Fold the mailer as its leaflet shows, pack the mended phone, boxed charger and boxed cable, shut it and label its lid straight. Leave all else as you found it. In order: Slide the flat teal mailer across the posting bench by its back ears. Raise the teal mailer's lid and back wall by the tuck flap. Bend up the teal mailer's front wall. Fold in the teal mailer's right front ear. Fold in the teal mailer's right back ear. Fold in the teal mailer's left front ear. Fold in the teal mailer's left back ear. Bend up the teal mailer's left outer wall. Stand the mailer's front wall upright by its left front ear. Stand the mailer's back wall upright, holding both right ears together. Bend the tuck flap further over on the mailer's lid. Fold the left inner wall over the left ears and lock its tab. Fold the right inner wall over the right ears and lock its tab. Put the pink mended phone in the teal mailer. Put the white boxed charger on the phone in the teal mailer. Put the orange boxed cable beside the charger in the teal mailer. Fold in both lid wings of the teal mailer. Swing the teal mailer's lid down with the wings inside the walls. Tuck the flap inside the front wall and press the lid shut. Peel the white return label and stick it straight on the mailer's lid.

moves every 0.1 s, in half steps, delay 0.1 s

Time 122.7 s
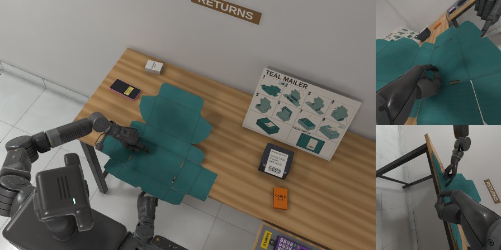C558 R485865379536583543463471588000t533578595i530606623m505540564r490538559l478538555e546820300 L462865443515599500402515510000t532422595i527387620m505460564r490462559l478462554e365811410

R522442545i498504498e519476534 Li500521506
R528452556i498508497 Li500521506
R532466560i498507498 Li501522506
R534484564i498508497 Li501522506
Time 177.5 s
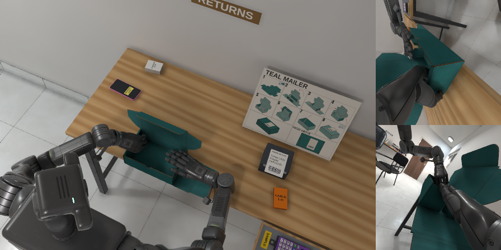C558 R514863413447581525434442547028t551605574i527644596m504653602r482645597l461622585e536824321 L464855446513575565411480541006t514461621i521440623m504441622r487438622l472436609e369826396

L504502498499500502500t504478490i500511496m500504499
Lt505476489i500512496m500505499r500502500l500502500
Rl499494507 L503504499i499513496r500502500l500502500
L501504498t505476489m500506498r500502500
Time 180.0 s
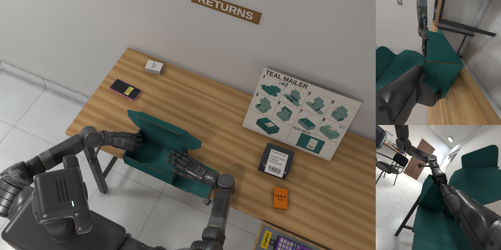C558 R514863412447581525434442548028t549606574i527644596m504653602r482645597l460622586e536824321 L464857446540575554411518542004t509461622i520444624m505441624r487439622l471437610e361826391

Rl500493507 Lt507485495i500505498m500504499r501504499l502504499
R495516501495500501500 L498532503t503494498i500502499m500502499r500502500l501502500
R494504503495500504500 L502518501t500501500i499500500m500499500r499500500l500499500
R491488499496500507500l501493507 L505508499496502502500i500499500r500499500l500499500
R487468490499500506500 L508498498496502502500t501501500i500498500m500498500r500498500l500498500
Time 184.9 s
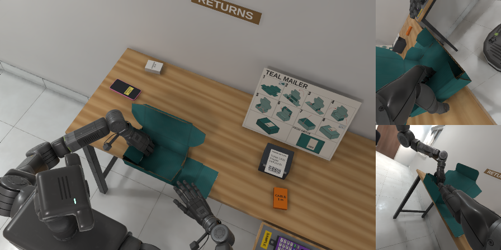C558 R519852373465587536454451574030t555604574i527644596m504653602r482645597l460623585e545808262 L468858439495597524411485543072t515497625i521410625m504410626r488414621l473410609e382818407

R484482602481478528500 Lm500499500
R482482606479480527500 Lt500501500
R483484604480480526500
R484488599483482525500 Li501500500
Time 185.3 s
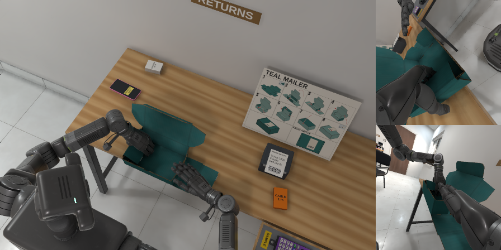C558 R515849392445581518452451573030t555604574i527644596m504653602r482645597l460623585e547817288 L468858439495597524411485543076t515500624i521409625m504409626r488414621l473410609e382818407

R488500581486486520500
R494516559490490513500
R502528536
R507534523
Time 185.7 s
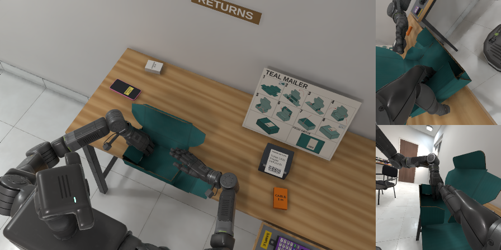C558 R513850407434575505451452572030t555604574i527644596m504653602r482645597l460623585e544820313 L468858439496597524411485543077t515500624i521409625m504409626r488414621l473411609e382818407

R507534511
R502528504500500496500
R499526497508496491500 Lt500499500
R495534493520492486500
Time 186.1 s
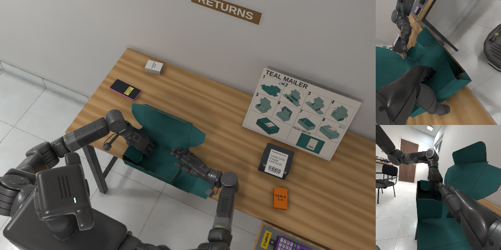C558 R514856409435576506450451571030t555604574i527644596m504653602r482645597l462625582e541821318 L468858439495597524411485543077t515500624i521409625m504409626r488414621l473411609e382818407

R495538493525490485500
R497536498524490486500l497496505
R501532503519492488500 L496508502
R501528505514494487500l497494507
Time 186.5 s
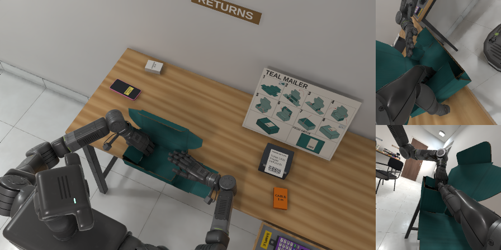C558 R514861409442579517440444557030t555604574i527644596m504653602r482645597l462627580e539823317 L468858439495597524411485542077t515500624i521409625m504409626r488414621l473411609e382818407

R503524506508496491500l496492508
R505520507503498495500t500499502l496492508
R505520507500500496500l496493507
R502520508
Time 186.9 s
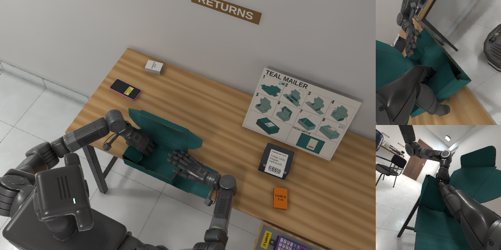C558 R515862411445580523436442550028t554605572i527644596m504653602r482645597l461624583e538824319 L468858439495597524411485542077t515501624i521408625m504409626r488414621l473411609e382818407

R501520505496500495500t501498503
R500518500495500497500t500498504l496494506
hold
R499518497l497494507
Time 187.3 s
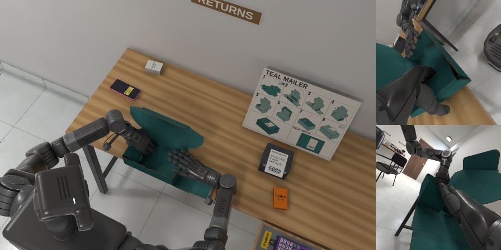C558 R516863412446581525435442549028t553605574i527644596m504653602r482645597l460624583e537824320 L468858439496597524411485542077t515501624i521408625m504409626r488414621l473411609e382818407

Rt502498503l497494507
Rt503497503
Rt505497502l498491509
Rt506497502l498492509
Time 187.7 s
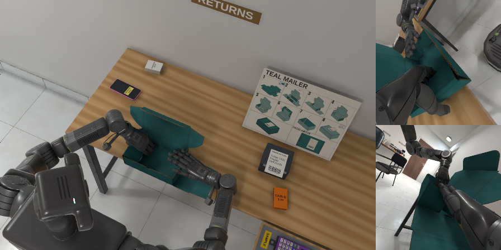C558 R516863412446581525435442549029t552605575i527644596m504653602r482645597l459625582e537824320 L468858439495597524411485542077t515501624i521408625m504409626r488414621l473411609e382818407

Rl498491509 L499506502
Rt505497502l498491509 L500500500500500500500
Rt505497502 L502490501499500495500
Rt504497502l499491509 L504474500498500487500
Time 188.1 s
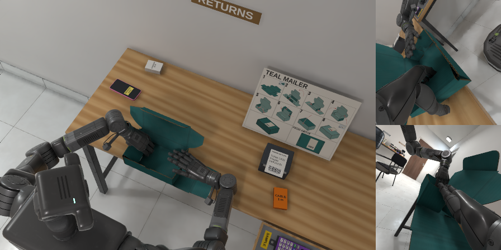C558 R516862412446580525435441549030t556604575i527644596m504653602r482645597l459623584e537824320 L468858439496597524411486543077t515501624i521409625m504409626r488414621l473411609e382818407

Rt504497502 L504462500498498480500
L503456502496498472500
Rt503498501l498491509 L501462503494500466500
L497476505492500463500
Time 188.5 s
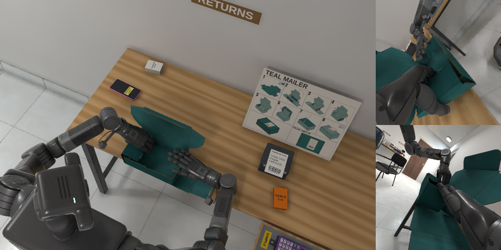C558 R516862412446580525435441549030t557603575i527644596m504653602r482645597l460623585e537824320 L469851439511597522409501542077t515501624i521409625m504409626r488414621l473412609e379819406

R498522496 L496488507491498460500
L495494509491498460500t500499500
Rt502498502 L496496507494498471500
hold
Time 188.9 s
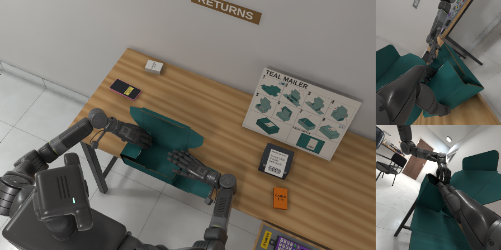C558 R516862412446580525435441549030t557604574i527644596m504653602r482645597l460623585e537824320 L469848440537592516413528541078t515502624i521409625m504409626r488413621l473412610e372823400

L503500502498500496500
Rt502498502 L503502502
hold
Rt501498502 L503502502498500499500t500498501m500499500r500500501l499498499
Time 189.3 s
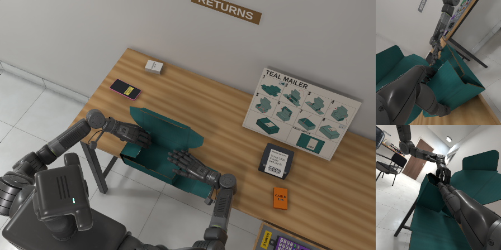C558 R515862412446580525435441549030t556604574i527644596m504653602r482645597l460623585e537824320 L469847440540590515414531540078t515502624i521409625m504409626r488413621l473412610e371824399

L501498503495500493500t500500501i499497501m500497500r500496501l500498499
L500494504489502487500t500502501i499494501m500494500r500491501l499493498
Rt503498502 L497490505487502483500t500502500i500492500m500493500r500488500l499488495
Rt504497502 L497490505488502481500
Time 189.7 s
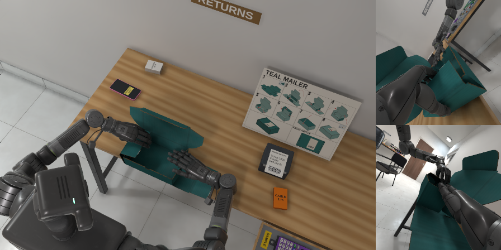C558 R515862412446580525435441548030t555604574i527644596m504653602r482645597l460623585e537824320 L469846440545588511416538539086t516505624i521404626m504405626r488407622l474411609e371825398

Rl497492508 L494488506487502479500l499493497
Rt501498502 L494488506485502478500l499495498
L493488505485502475500t499499501
Rt500499502 L493486505484502472500
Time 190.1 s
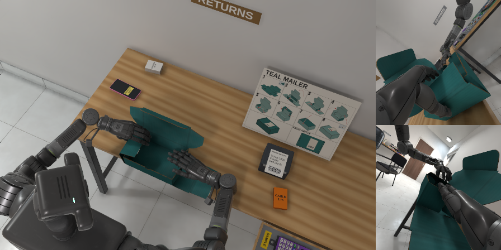C558 R516862412446580525435441549030t555604574i527644596m504653602r482645597l460623585e537824320 L468844441558581502424554536091t515507624i521401625m504401626r488400622l473402606e372827396

Rt499499502 L493486505483502469500
Rt499499502 L494488503484500472500t499496501
L496492502491500483500
Lt500495501
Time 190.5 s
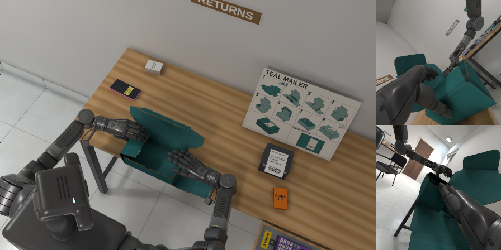C558 R516862412446580525435441548029t553604574i527644596m504653602r482645597l460623585e537824320 L466841441573568494436571530092t514508624i521401625m504401626r488400622l472401605e374829392

Rt500499502 Lt501496500
Lt501496500
Rt499499502
Rt498500502
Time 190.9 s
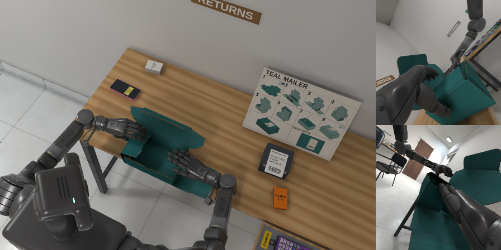C558 R516862412446580526435441548029t552605575i527644596m504653602r482645597l460623585e537824320 L466840441574567494437572530090t514506624i521401625m504401626r488400622l472401605e374830392

Rt498500502 L503502499t501498500i500504500m500503500r500503500l500503501
Rt498500501 L504504500502500504500t501499500i500509500m500509500r500508500l500508503
Rl497491508 L507504500503500506500i500512500m500511500r500511500l500508504
L506504501505498507500i500511500m500512500r500511500l500507503
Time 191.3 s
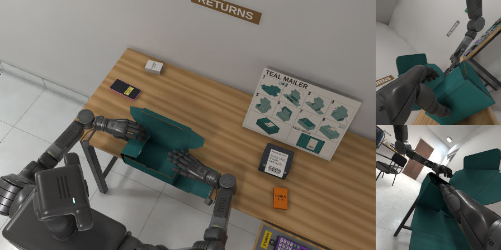C558 R515862412447581526435441548028t549605575i527644596m504653602r482645597l460623585e537824320 L467841441573568495436571531084t514506624i521407626m504407626r488405622l472406607e374830392

Rl497491508 L506504501505498507500i500511500m500512500r500511500l500510502
Rt501500501 L504504500505498507500i500512500m500512500r500511500l500514501
Rl497491508 L507504500505498507500t500494501i500499500m500499500r500506500l500506500
Rl497491509 L507506500507498508500t500488502i500499500m500497500
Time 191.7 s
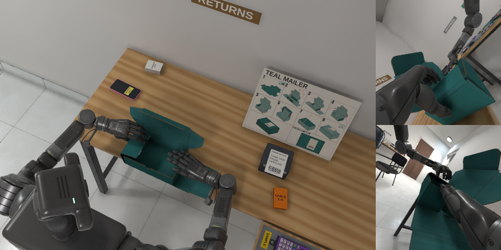C558 R515863412447581526435441548028t549606575i527644596m504653602r482645597l460622585e537824320 L467842441569572498432566532070t515506624i521421626m504421626r488419622l473420610e373829392

Rt500499500l497490509 L506506501506498510500t500489502
L503506502507498511500t500488501i500504500m500503500r500503500l500502500
Rt501499500l497491508 L505506503508498510500m500503499
Rt506498500l497492508 L506506501510498511500
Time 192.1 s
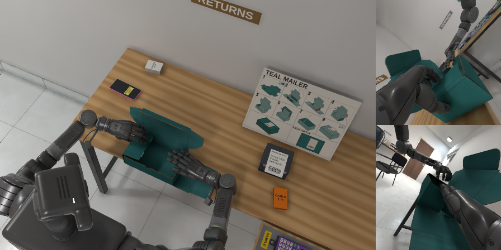C558 R515862412447581526435441548028t548606574i527644596m504653602r482645597l460622586e537824320 L468844441564577502427559534063t515497625i521420626m504418626r488421622l473419609e372829393

Rt505498500 L506506501510498511500t500494500i500502500m500502500r500502500l500502500
L506506501511498513500t500494500i500502500m500502500r500503500l500503500
Rt502499501 L505508503511496513500i500503499m500503500
Rt504498501 L505508503513496514500t499494500m500503500r500503500l500503500
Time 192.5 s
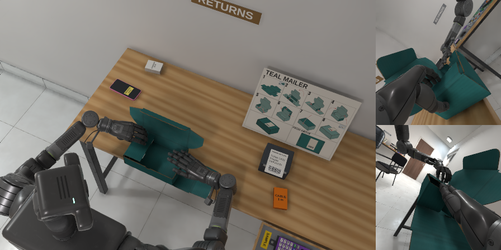C558 R515862412447581526435441548028t551605573i527644596m504653602r482645597l460623585e537824320 L468845441557581509422551537056t516493625i521423626m504421625r488425622l473423609e371828394

Rt502499502 L504512500517498515500i500503500m500503500r500503500l500503500
Rt500499502 L506512501522498518500t499494499i500503500l500503500
L506514501527498521500t499494499i500503500m500502500r500502500
Rt499499502 L506516501529498522500t500494500i500505500m500504500r500504500l500504500
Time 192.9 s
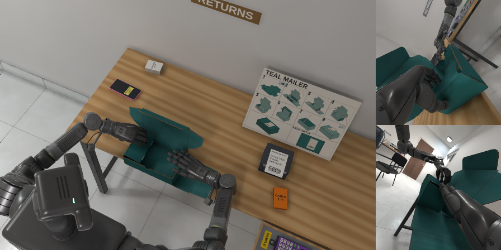C558 R515862412447581526435442548028t552605574i527644596m504653602r482645597l460623585e537824320 L469847441547585521416536541049t516489625i521426625m504425625r488428622l473426609e370827395

Rl497491508 L508516502531498523500t500494500i500505500m500505500r500505500l500505500
Rt500499502 L509518501532498525500t500494500i500506500m500505500r500505500l500505500
L509518501533496524500t500492499i500506499m500505499r500504500l500504500
L507520500531496523500t500490499i500506499m500505500r500504500l500504500
